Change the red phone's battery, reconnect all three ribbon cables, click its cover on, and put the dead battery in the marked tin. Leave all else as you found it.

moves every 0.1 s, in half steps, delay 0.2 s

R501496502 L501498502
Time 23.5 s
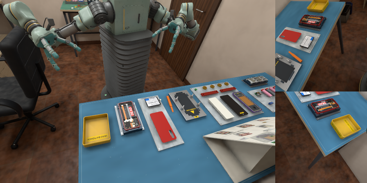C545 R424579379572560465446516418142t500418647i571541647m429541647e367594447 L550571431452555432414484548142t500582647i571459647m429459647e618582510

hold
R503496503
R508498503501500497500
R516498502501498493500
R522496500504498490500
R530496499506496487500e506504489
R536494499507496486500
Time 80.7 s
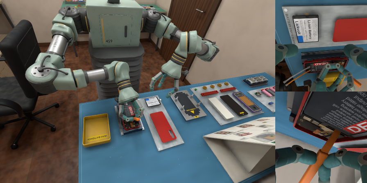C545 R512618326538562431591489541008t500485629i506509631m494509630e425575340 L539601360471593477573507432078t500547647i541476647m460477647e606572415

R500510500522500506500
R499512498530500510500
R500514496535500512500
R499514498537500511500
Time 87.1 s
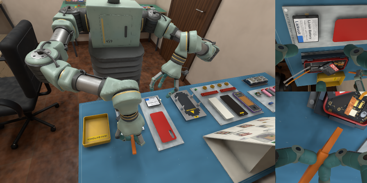C545 R510619305514599490599487509008t500485629i506509631m495509630e438558338 L539601360471593477573507432078t500547647i541476647m460477647e606572415

R505500496510546509500
R503506497510546509500
R504512499510544509500
R503524497510544509500
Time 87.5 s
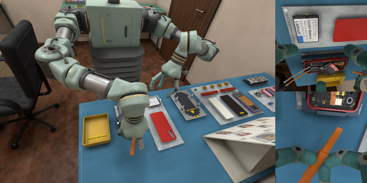C545 R511619304507600495598492483008t500485629i506509631m495509630e445556340 L539601360471593477573507432078t500547647i541476647m460477647e606572415

R501536497507540508500
R502552499505530507500
R500562500501518504500
R498558501501508502500
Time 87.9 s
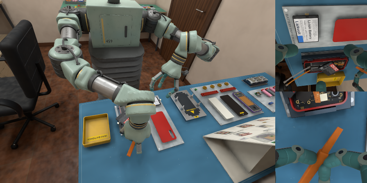C545 R512623303501600499591498459008t500485629i506509631m495509630e453559342 L539601360471593477573507432078t500547647i541476647m460477647e606572415

R497546503
R497524503
R497510503
hold
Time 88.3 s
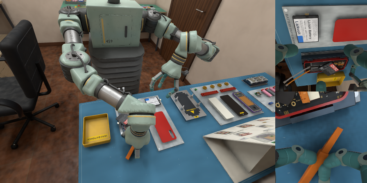C545 R512633303500600500589500454008t500485629i506509631m495509630e455564344 L539601360471593477573507432078t500547647i541476647m460477647e606572415

hold
hold
R497496503t500517488i481485478m519485478
R497494503t500506497i492494494m507494494
R497492503t500499500i501500500m499500500
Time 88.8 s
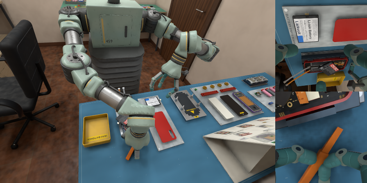C545 R512634303500600500589500454008t500485630i506509631m495509630e455564344 L539601360471593477573507432078t500547647i541476647m460477647e606572415

R496490501t500498500i502501500m498501500
R496488501t500497499i503501500m497501500
R497484503t500497499i503502500m497502500
R497472503t500488501i515506501m484506501
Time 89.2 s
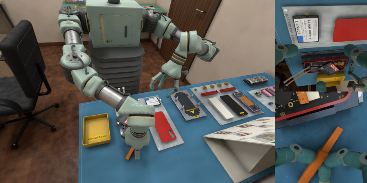C545 R512633303500600500589500454013t500482630i508510631m493510631e455564344 L539601360471593477573507432078t500547647i541476647m460477647e606572415

R497456503t500484506i522509505m477509505
R497428503501500502500t500480514i527511515m473511515
R494406507t500475514i526512514m474512514
R487396527501498504500t500472510i525513509m475513509e484432491 L495500504501500497500e499502496
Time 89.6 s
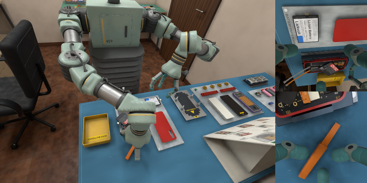C545 R512627303500600500589500454050t500466637i527518638m473518637e454560343 L539601360471593477573507432078t500547647i541476647m460477647e606572415

R475404551500496504500t500481504 L493506505504500494500
R461430580500496506500t500492500i510505500 L488514507509500486500
R449458600500496506500t500499499 L483524507515500479500
R444480613502496506500t500499499m498500500 L478532509519500473500
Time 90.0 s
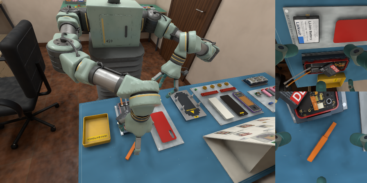C545 R510612309497600499589502455103t500440647i551530647m449530646e447549341 L539602361473594479574506433078t500547647i541476647m460477647e605572413

R443488615 L477538511524500469500
R444490613504498505500 L477538513524500469500
R448490607502498506500 L481534512521500472500
R459492585 L485526510515500479500
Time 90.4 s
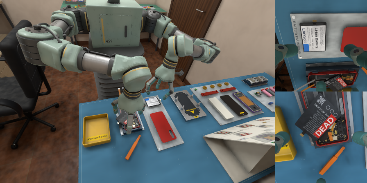C545 R501609328495600500590505457105t500439646i552530647m447530646e434542338 L536609362489599492574502433078t500547647i541476647m460477647e600569403

R472494561 L490516506511500485500
R485498534 L493508505
R493498516
hold
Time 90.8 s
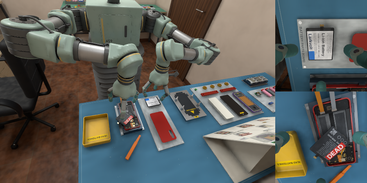C545 R495608339493600500590506458106t500439646i552530647m447530646e430538338 L534612364500600499574500433078t500547647i541476647m460477647e595567397

hold
R497506499 L496506501
R494516496 L496516501
R492538490 L496538501
R490554487501500502500 L496554501
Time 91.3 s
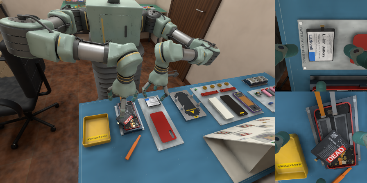C545 R495608340493600500590507458106t500439646i552530647m447530646e430538338 L534613364500600500574500433078t500547647i541476647m460477647e595567397

R491562488 L496560501502498499500
R494556491 L496554501
R497544497 L496542501
R496532501 L497530503
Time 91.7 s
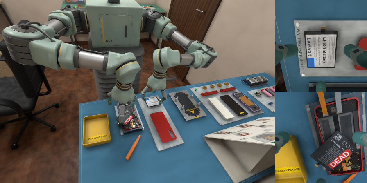C545 R494617337492600501590508458106t500439646i552530647m447530646e429546338 L534622364500600500575500434078t500547647i541476647m460477647e594573398

L499518503
hold
R498500501
hold
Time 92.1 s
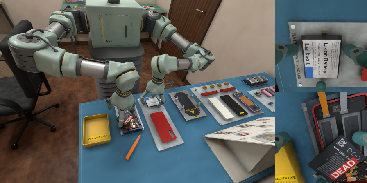C545 R493623337492600501590508458106t500439646i552530647m447530646e429549337 L534628364500600500575500434078t500547647i541476647m460477647e594576399

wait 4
R501500502
hold
hold
hold
Ri501501500m507496500
Ri493497500
Rm507496500
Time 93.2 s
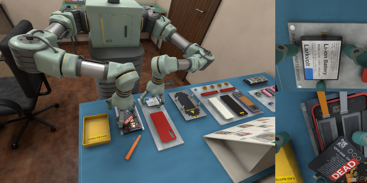C545 R494623337492600501590507458105t500439646i552530646m448530646e429550337 L534628364500600500575500434078t500547647i541476647m460477647e594576399

Rm507496500
Rm506497500
R496498501m507497500
Rm507497500
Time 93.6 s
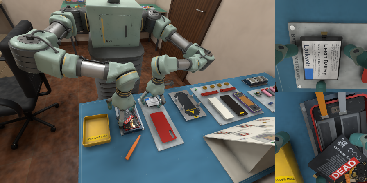C545 R494623337492600501590507458096t500439646i549528646m455525646e429550337 L534628364500600500575500434078t500547647i541476647m460477647e594576399

Rm507498500
Rm508498500
hold
Rm508499500
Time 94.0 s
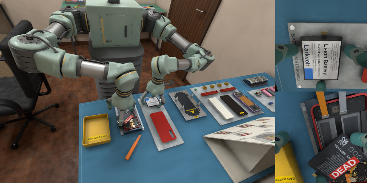C545 R494623337492600501590508458095t500439646i550528646m458524647e429550337 L534628364500600500575500434078t500547647i541476647m460477647e594576399

Rm509500499
hold
Rm509500499
Lt500492500i493504500m507504500
Lt500498500i498502500m502501500
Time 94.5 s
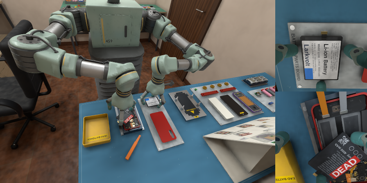C545 R494623337492600501590508458095t500439646i551528646m459524647e429550337 L534628364500600500575500434078t500547647i541476647m460477647e594576399

Lt500494499i493504499m507504499
Lt500495500i495503500m504503500
hold
Lt500499500i498501500m501501500
